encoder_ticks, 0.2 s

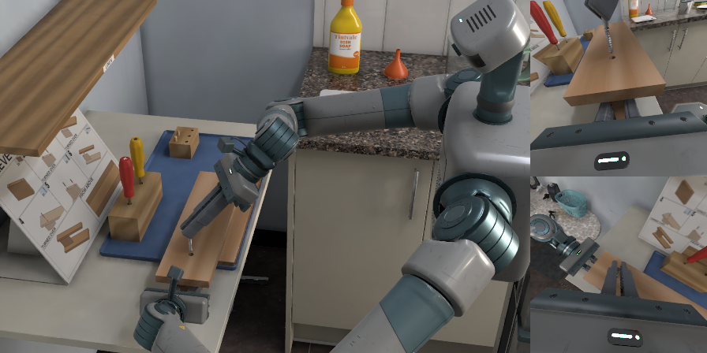R joints 70 12 -68 119 -143 97 62, 611 98 174, 63 33 -71, 46 -89 0, 8. L joints 49 46 -60 93 -58 52 -70, 610 103 31, 4 -91 -41, -100 -4 0, 18. Torso joints 740. Base. Camera 201 1258 1136, 17 -81 -56, -98 -21 0
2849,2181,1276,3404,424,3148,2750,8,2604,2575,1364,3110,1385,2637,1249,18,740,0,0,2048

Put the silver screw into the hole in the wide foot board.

2837,2185,1267,3406,406,3137,2750,0,2604,2575,1362,3109,1384,2639,1249,0,740,0,0,2048
